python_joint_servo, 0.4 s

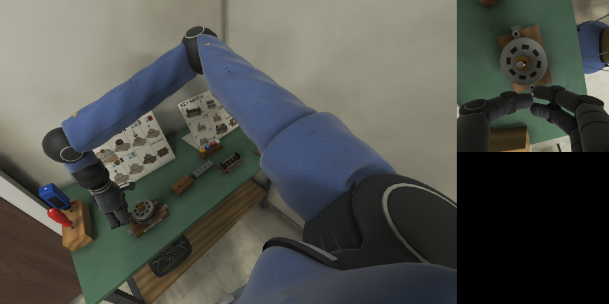R joints 99 15 -111 111 -70 2 19, 628 47 105, -2 0 -100, -97 25 2, 0, tips 0 -11 159, 15 9 160, -15 7 160. Torso joints 756. Base. Camera 122 -55 756, 57 -45 -69, -62 -79 0
arm.servo_j([1.726, 0.269, -1.938, 1.946, -1.220, 0.036, 0.332])
arm.gripper.move(0.000)
arm.move_thumb(0.000, -0.011, 0.159)
arm.move_index(0.015, 0.009, 0.160)
arm.move_middle(-0.015, 0.007, 0.160)
torso.move(0.756)
base.move(0.000, 0.000, 0.000)

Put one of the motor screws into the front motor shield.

arm.servo_j([1.706, 0.262, -1.948, 1.930, -1.216, 0.023, 0.323])
arm.move_thumb(0.000, -0.010, 0.158)
arm.move_index(0.015, 0.007, 0.160)
